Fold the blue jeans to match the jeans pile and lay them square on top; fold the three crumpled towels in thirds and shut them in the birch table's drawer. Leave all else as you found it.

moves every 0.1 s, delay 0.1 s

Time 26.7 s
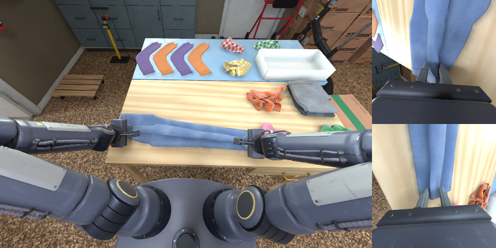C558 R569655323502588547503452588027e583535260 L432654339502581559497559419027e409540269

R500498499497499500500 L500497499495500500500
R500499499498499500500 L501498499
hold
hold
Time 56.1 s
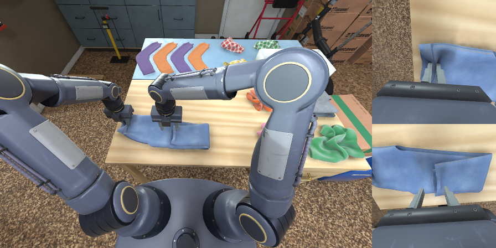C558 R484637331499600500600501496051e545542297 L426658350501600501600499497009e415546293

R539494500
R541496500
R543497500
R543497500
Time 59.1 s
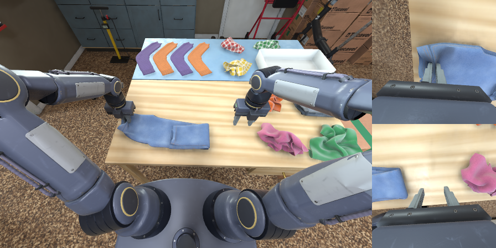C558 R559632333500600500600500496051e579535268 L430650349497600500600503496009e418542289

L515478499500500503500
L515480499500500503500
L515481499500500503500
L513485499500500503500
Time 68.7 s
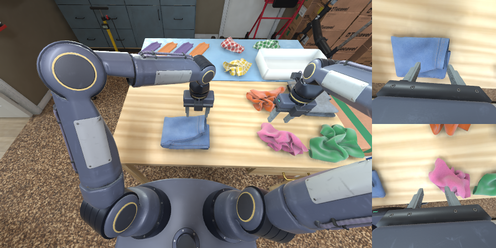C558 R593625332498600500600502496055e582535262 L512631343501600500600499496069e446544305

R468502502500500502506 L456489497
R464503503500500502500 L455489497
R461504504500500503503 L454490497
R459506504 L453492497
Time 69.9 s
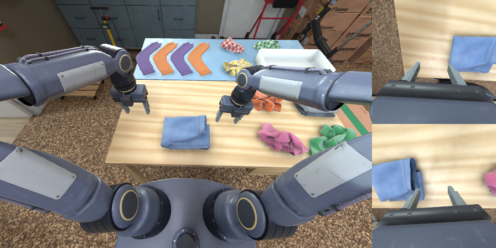C558 R544634338489599500599511496071e578536277 L452620340501600500600499496072e421535271

R476512502500499503500 L457496495
R478512502500500503500 L459496495
R481513501 L460496496
R483513500500500502500 L462497496
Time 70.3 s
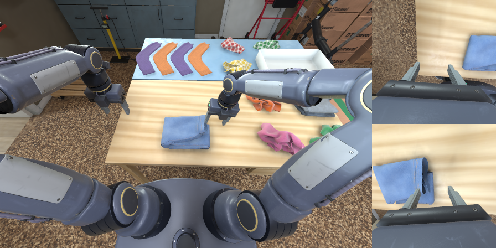C558 R531640340485599500599515496071e575538284 L430618338501600500600499496072e420534265

R485513501500500502500 L464498496
R486513501501500502500 L465498496
R489512500501500502500 L469498496
R494507499 L481499497
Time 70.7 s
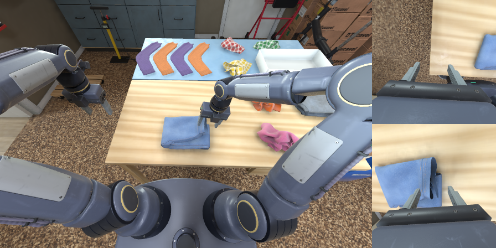C558 R524646340482598501598518496071e572540290 L414618337501600500600499496072e420534263

R498502500
L500499499
R501499499
hold
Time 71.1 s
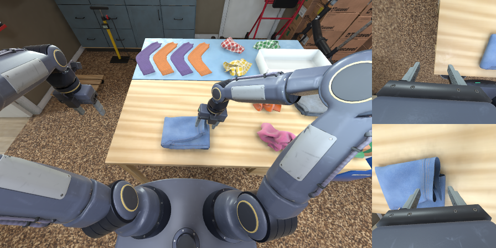C558 R522648340481598501598519496071e571541292 L409618337501600500600499496072e419534263

hold
L502499499
R501499499
hold
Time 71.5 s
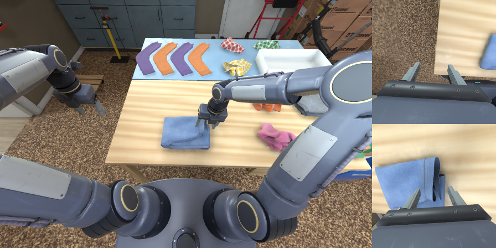C558 R522648340481598501598519496071e571541292 L409617337501600500600499496072e419534263

hold
hold
R500504499
R500509499
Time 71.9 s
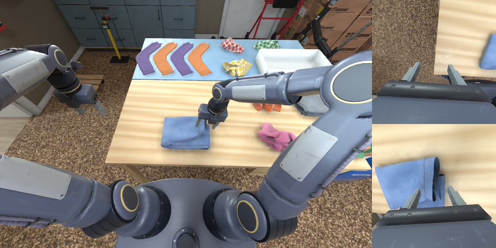C558 R522648340481598501598519496071e571541292 L409617337501600500600499496072e419534263

R499511499
R499511499
R499511499
R500510499
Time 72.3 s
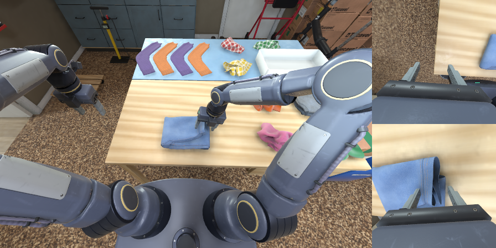C558 R522653340481598501598519496071e570543295 L409617337501600500600499496072e419534263

R500505499
R500502499
hold
hold
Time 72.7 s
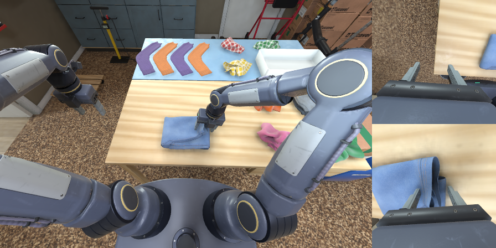C558 R522656340481598501598519496071e570544297 L409617337501600500600499496072e419534263

hold
R500500499
R500501499
R500502499
R500503499
R500503499
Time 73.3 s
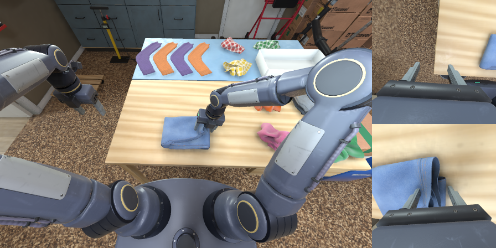C558 R521656340481598501598519496071e569544297 L409617337501600500600499496072e419534263

R500502500
R500502500
hold
R500501499
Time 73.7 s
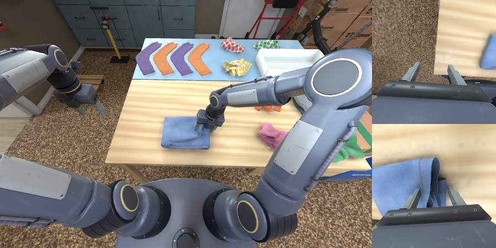C558 R521657340481598501598519496071e569544298 L409617337501600500600499496072e419534263

R500502499500500500494
hold
hold
R500502499
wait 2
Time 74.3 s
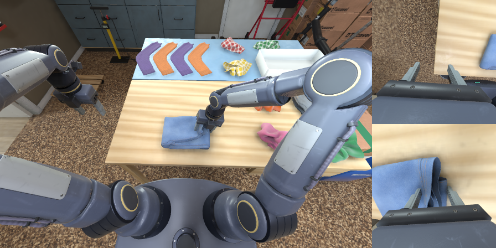C558 R521658340480598501598520496065e569545299 L409618337501600500600499496072e419534263

R501502499500500500492
R500503499
R499503499500500501492
R498502499500500502500
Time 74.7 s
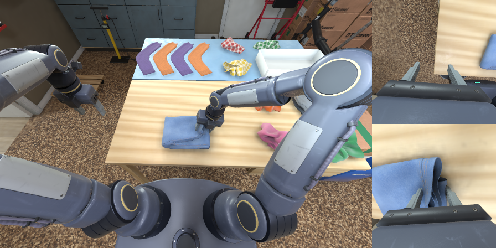C558 R520658341479598501598521497053e570545299 L409618337501600500600499496072e419534263

R499502498500500502490
R498502499500500502490
R499503499500500501491
R498503499500500501500
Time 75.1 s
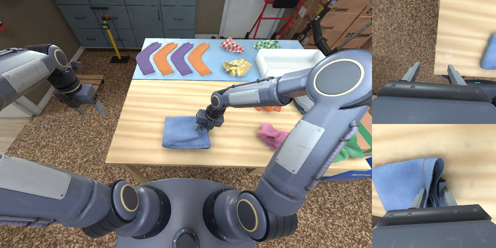C558 R519657341475597501597525497043e571545299 L409618337501600500600499496072e419534263

R499503498500500502490
R499502498500500502500
R499503498499500502490
R497503498499500502500
